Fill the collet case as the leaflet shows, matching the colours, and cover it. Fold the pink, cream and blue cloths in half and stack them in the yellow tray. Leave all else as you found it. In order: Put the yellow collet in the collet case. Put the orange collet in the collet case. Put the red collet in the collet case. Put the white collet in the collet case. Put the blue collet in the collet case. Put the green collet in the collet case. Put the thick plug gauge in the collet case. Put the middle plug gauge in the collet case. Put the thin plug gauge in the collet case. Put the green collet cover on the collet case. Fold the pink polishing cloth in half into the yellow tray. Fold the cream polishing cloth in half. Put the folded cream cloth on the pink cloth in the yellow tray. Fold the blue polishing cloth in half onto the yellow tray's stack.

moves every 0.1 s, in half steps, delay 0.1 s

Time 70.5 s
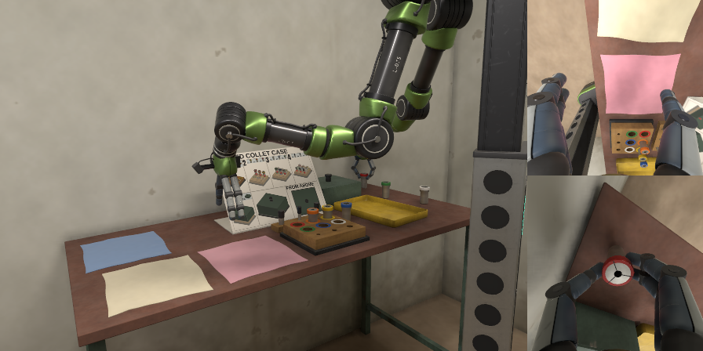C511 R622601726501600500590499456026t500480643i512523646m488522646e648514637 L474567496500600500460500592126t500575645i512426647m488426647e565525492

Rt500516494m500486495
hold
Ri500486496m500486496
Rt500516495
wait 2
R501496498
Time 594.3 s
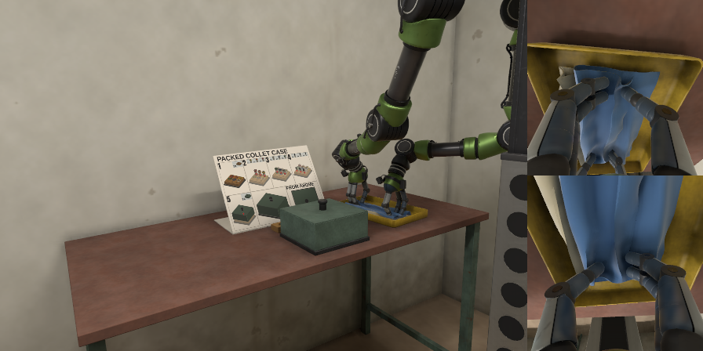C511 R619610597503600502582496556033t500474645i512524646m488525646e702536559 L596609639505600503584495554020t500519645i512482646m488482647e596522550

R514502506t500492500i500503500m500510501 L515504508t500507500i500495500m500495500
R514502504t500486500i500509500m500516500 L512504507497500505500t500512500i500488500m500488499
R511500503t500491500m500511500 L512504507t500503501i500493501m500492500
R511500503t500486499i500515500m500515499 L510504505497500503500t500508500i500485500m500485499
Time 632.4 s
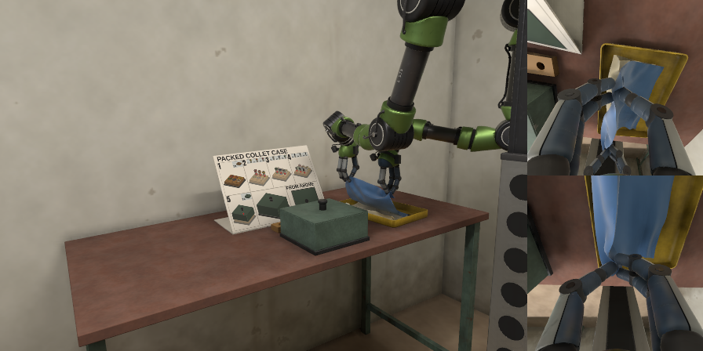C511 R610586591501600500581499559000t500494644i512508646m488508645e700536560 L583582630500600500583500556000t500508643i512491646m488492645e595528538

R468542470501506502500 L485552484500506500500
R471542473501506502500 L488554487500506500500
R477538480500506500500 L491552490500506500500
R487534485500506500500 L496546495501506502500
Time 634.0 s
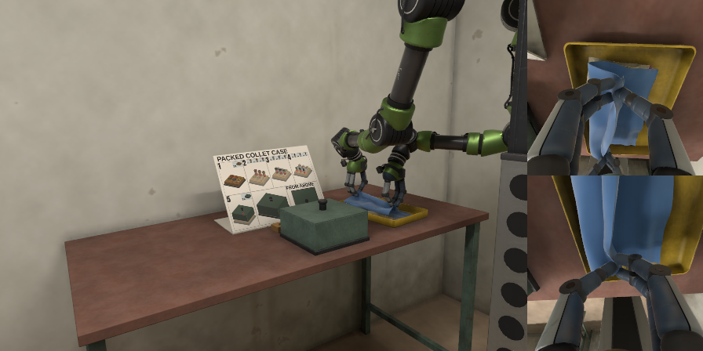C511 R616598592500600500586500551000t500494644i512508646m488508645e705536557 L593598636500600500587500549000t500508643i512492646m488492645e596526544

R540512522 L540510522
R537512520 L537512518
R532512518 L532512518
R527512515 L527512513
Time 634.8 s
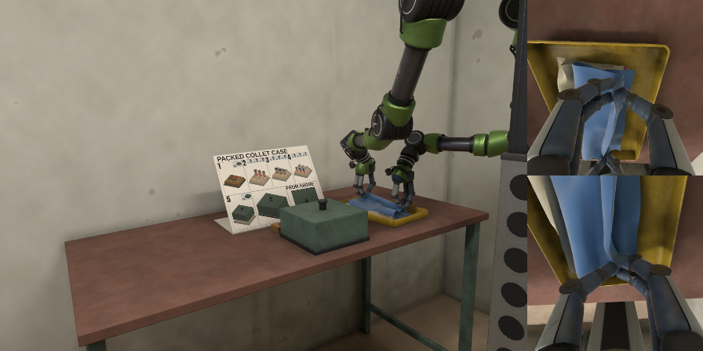C511 R626602598500600500586500551000t500494644i512508646m488508645e708536554 L603602642500600500587500549000t500508643i512492646m488492645e599523550

hold
hold
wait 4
L501498498500502500500
hold
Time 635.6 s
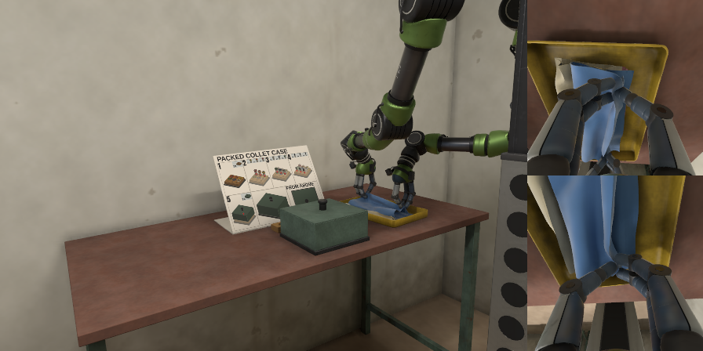C511 R626602598500600500586500551000t500494644i512508646m488508645e708536553 L603602642500600500587500549000t500508643i512492646m488492645e599522551

hold
L499498498
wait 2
R499500498 L499498496
R499502498 L496500495500502500500
R499504498 L496502495
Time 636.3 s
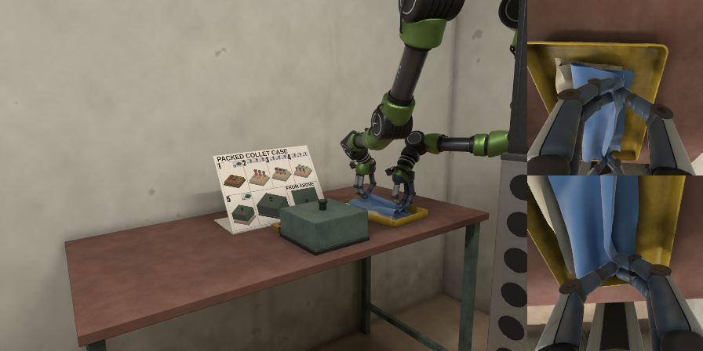C511 R626602598500600500586500551000t500494644i512508646m488508645e708536553 L603602642500600500588500548000t500508643i512492646m488492645e599522551

R499506498 L494506493
R499510498 L494510493502500499500
R499512496 L492512494502498499500
R497516497500498500500 L493514492500496500500
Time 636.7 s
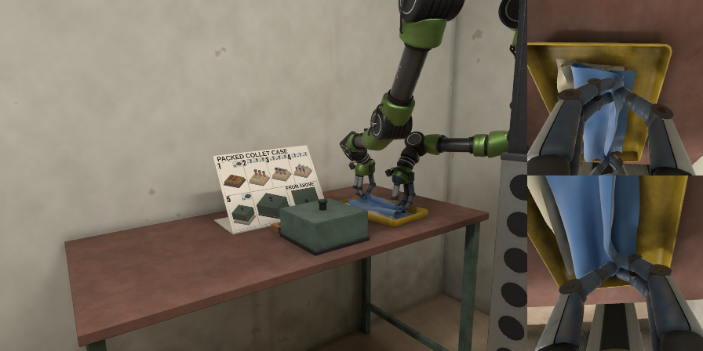C511 R626603598500600500586500551000t500494644i512508646m488508645e708536554 L602603641500600500588500547000t500508643i512492646m488492645e599522551

R496516495 L493516492
R496518495500496500500 L494518493500496500500
R496516495 L494516493
R497516497 L494514495
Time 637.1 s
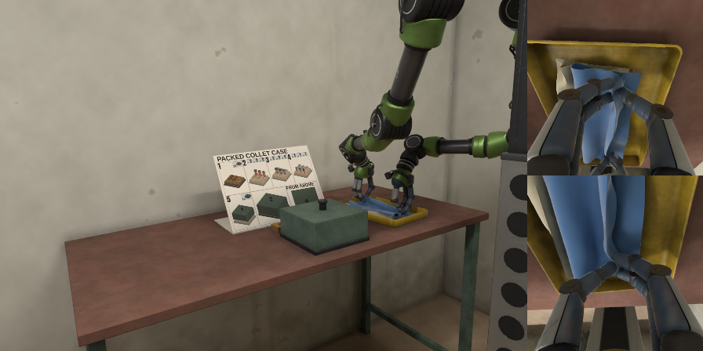C511 R626606598500600500586500552000t500494644i512508646m488508645e707536554 L601606641500600500587500549000t500508643i512492646m488492645e598522551

R497512497 L494512495
R497510497 L497508497
R499506496 L497506497
R499504496
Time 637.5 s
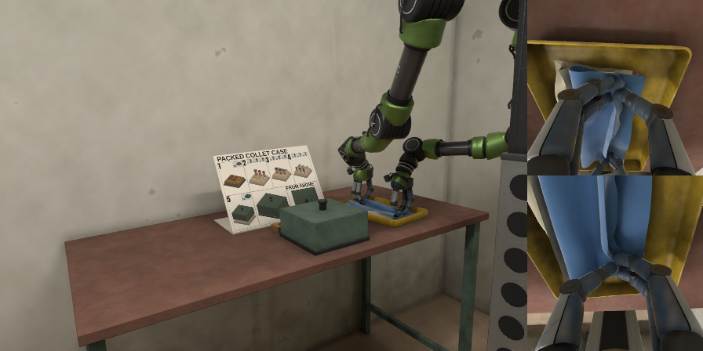C511 R625608598500600500585500552000t500494644i512508646m488508645e707536555 L600608640500600500587500549000t500508643i512492646m488492645e598522551

hold
hold
hold
hold
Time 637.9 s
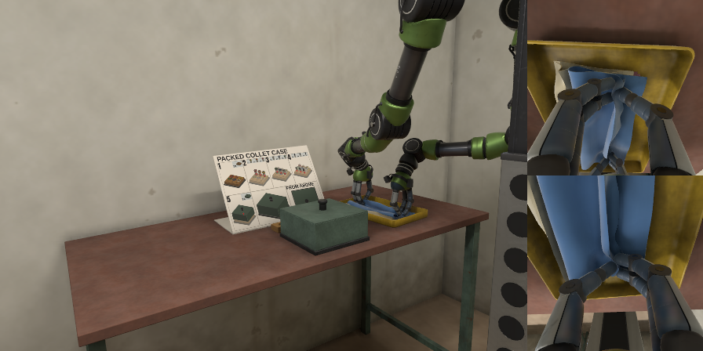C511 R625609597500600500585500553000t500494644i512508646m488508645e707536555 L600609640500600500587500549000t500508643i512492646m488492645e598522551

R501502498501500498500 L501502498501500498500
R502504499503500495500 L499504498
R501506498504500493500 L499506498505500494500
R499506498506500492500 L499506498504500493500
R502506499t500504498i500496498m500497499 L502504499504500493500t500496499i500504499m500503499
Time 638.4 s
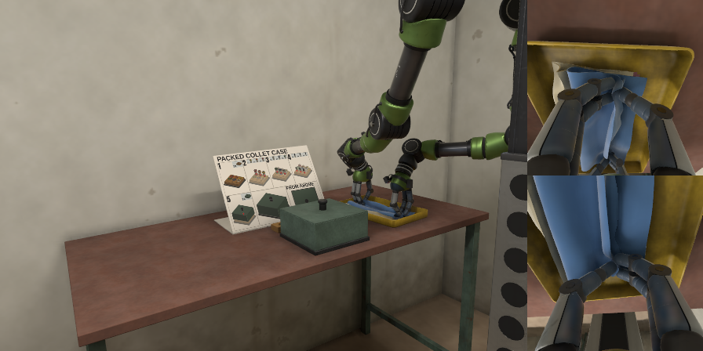C511 R625609597503600501585497553000t500494644i512508646m488508645e706536555 L600609640502600502587498549000t500508643i512491646m488493645e598522551

R507504502t500496501i500502500m500502501 L506504500t500503501i500498500m500496500
R511504503498500501500t500490502i500507501m500507502 L509504503500500500500t500508502i500494501m500492501
R514504504497500505500 L512502505497500505500i500493501
R514504504496500507500t500486502i500512502m500512502 L514502506494500508500t500511501i500488501m500490501
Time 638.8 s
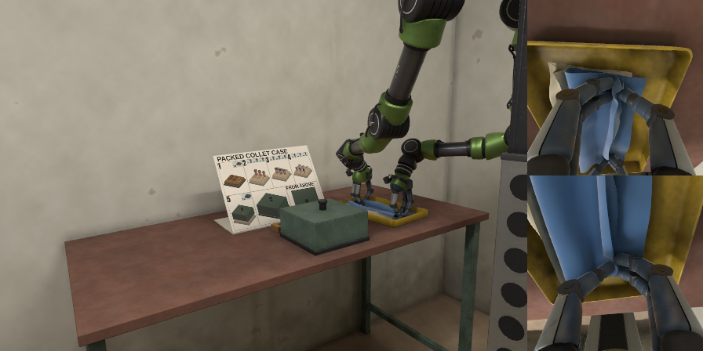C511 R625610598504600502585495553003t500490644i512510645m488510646e706536555 L601609641504600503587495549006t500512645i512489646m488489646e597521552

R514504504496500507500t500489502 L514502506493500510500t500508501i500491501m500493501
R514506504496500507500t500485501i500515501m500516501 L512504507495500510500t500509501i500486501m500488501
R514506504496500507500i500512501 L512504505495500510500t500505500
R512506505495500506500t500485500i500516500m500516500 L510504505496500507500t500507500i500484501m500486500
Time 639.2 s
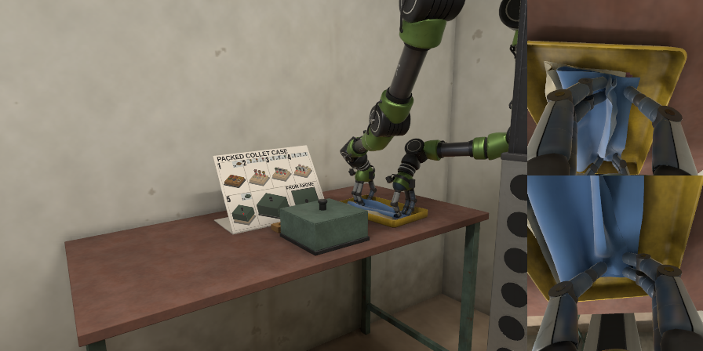C511 R627610599500600500585500553025t500478645i512520646m488520646e707536554 L603610642499600499587501550026t500522646i512479646m488479646e599520555

R511504503t500487500i500513500m500514500 L509502503t500504500i500488501m500490500
R507496502t500485500i500506500m500514500 L506496500t500507500i500484500m500486500
R504486499t500485500i500502500m500506500 L504486499501500498500
R501474498501500498500t500488500m500499500 L501476498503500495500t500508500i500486500m500488500
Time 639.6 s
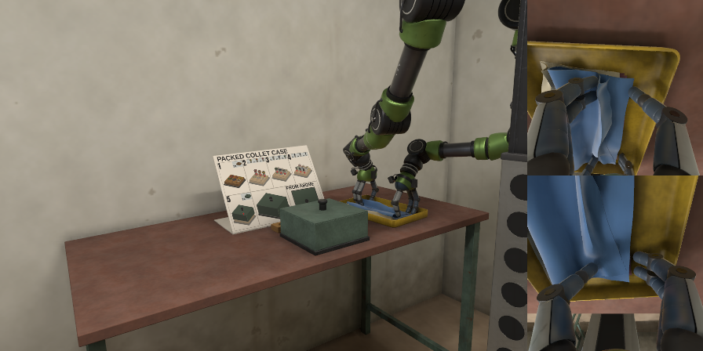C511 R629610600498600498585503552053t500464645i512533647m488536646e707536553 L604610643496600498587505550045t500529646i512466646m488466646e600519557

R499464498t500490499i500503500m500499500 L499464498505500494500t500507500i500490500m500497500
R501456498503500497500t500502500 L501458496503500495500t500507500i500499500
R502452499t500504501i500505500m500503500 L501454498503500495500t500507500m500501500
R502452499501500498500t500506501 L501452498
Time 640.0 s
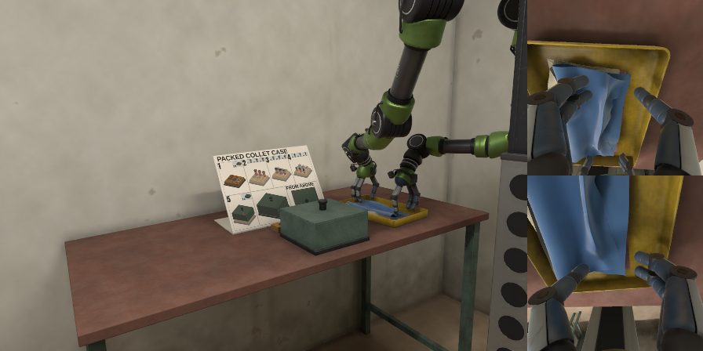C511 R629604600499600499585501553062t500456645i512535646m488535646e708535553 L604604643499600500587501550061t500537646i512457646m488461646e600521553

R502454499 L502452499i500502501m500499500
R502458499 L500456500
R501464498 L499464498
R499472498 L501472498i500501500
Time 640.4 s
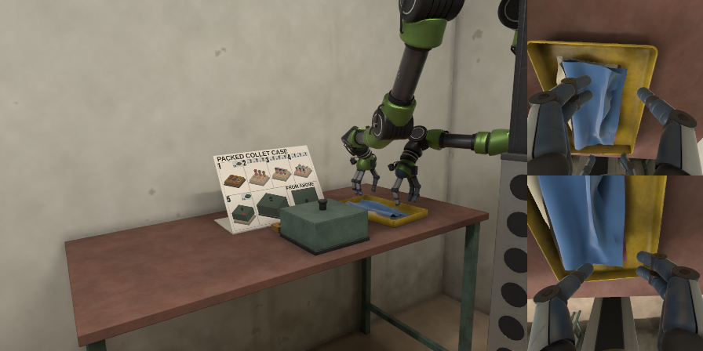C511 R629597600500600499585501553061t500460645i512538646m488538646e709535552 L604597643500600500587500550064t500541646i512459647m488460646e600522551

R499480498 L501480496
hold
L499494498
hold
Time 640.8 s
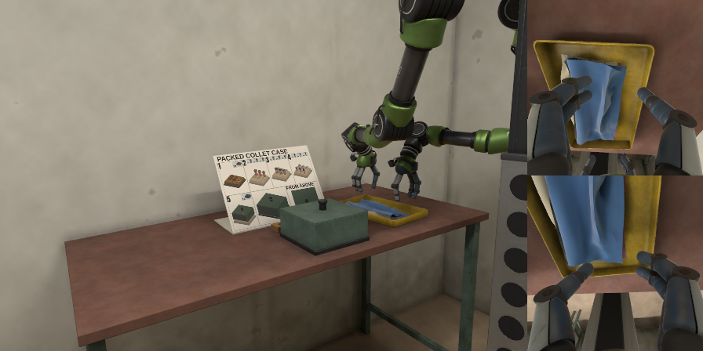C511 R629594600500600499585500553061t500460645i512538646m488538646e709535552 L604594643500600500587500550064t500541646i512460647m488460646e600523550

hold
hold
R494500502t500501500i500499500 L495492497
R488502508502500499500t500504500i500497500m500497500 L491486497
R474506518t500503500 L480478495
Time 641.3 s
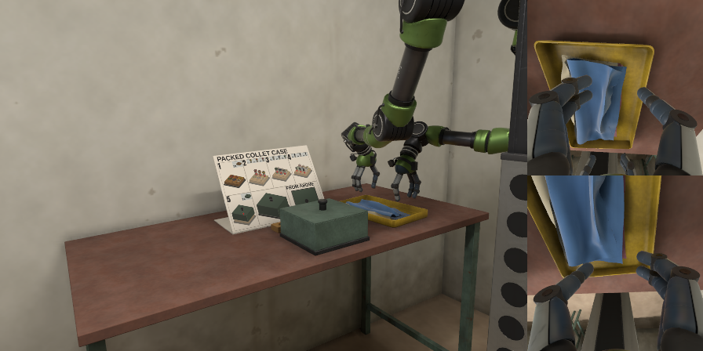C511 R629594600500600499585500553060t500460645i512538646m488538646e709535552 L604594643500600500587500550064t500541646i512460647m488460646e600523550

R463510530t500509500i500491500m500491500 L471470494
R452514541t500502500i500498500m500499500 L462460492
R446518549t500506499i500496500m500496500 L456452492
R442520552t500506500i500494500m500494500 L452448491
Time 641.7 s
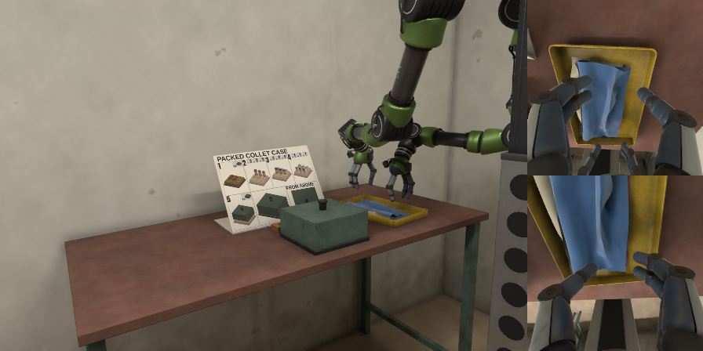C511 R624596604500600500585500553048t500467646i512532647m488532646e704536557 L600590643500600500587500550064t500541646i512460647m488460646e598523549

R442522550t500512500i500488500m500488500 L450448492
R448522544t500511500i500488500m500488500 L454452493
R459522537t500512500i500488500m500488500 L460456493
R472520527t500501500i500499500m500499500 L469464494
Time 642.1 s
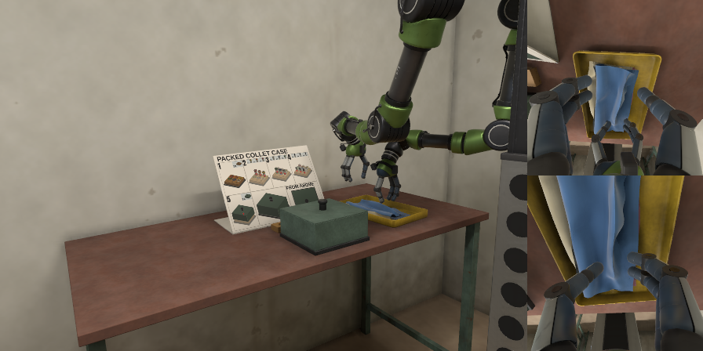C511 R615599613500600500585500553030t500477645i512523647m488523647e694536565 L592582642500600500587500550064t500541646i512460647m488460646e596523548

R482520518t500505499i500496499m500496499 L478474496
R488522508t500501500i500498500m500498500 L487484498
R489528499t500505499i500496499m500496499
R488530493501500498500t500499500i500500501m500499500
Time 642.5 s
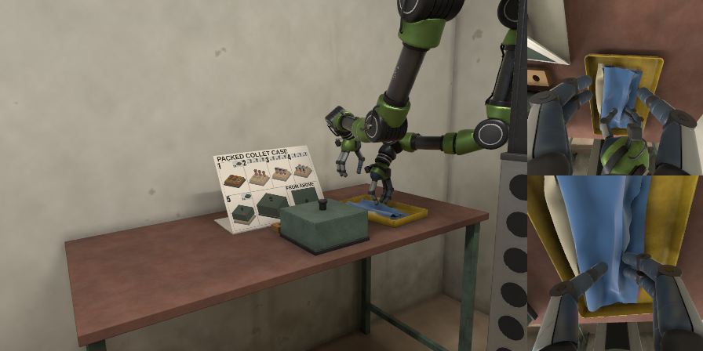C511 R611603617500600500585500553019t500482645i512518646m488518646e690535569 L588577641500600500587500550064t500541646i512460647m488460646e594523548

R486530489503500495500t500495500i500504500m500504500
R488528489t500494501
R491524492503500497500t500495501i500504500m500505501
R497516497t500495500i500506500m500505500
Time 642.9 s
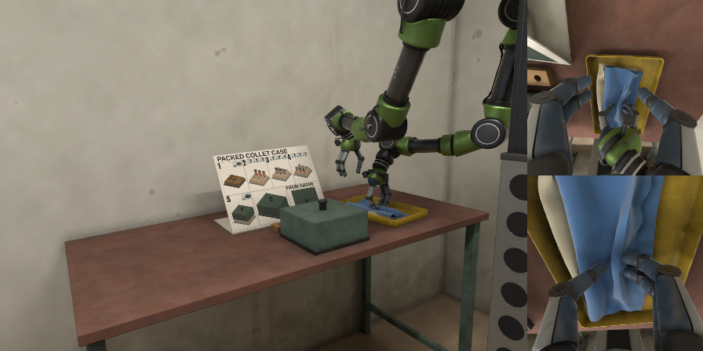C511 R609608616502600501585498553023t500479645i512519646m488519646e688535570 L588577641500600500587500550064t500541646i512460647m488460646e594523549

R504508501t500496500 L501498498
R509502502t500492500i500509500m500508500
R511502503498500501500t500494501m500507501
R512502505499500502500t500488500i500513500m500513500
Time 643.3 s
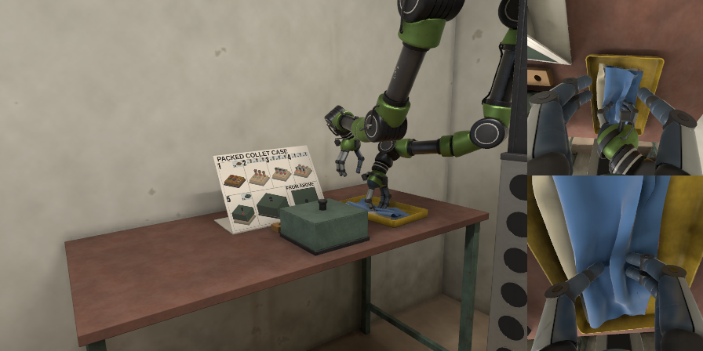C511 R609610616503600502585497552031t500475645i512524646m488523646e687535570 L588577641500600500587500550064t500541646i512460647m488460646e594523549

R512502505t500491500i500509501m500510501
R512502507499500502500t500486499i500514500m500516500
R512502505497500503500t500490500m500513501
R514504504497500505500t500487500i500515500m500517500
